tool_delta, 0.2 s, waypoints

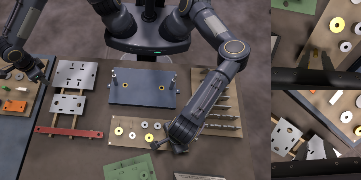R -412 710 370, 4 100 3, -64 0 77, 40. L 133 772 113, 0 100 0, -34 0 94, 30. Base. Camera 801, -1 91 40, 100 2 0

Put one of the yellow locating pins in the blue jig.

L501500499500501500470 B500500500
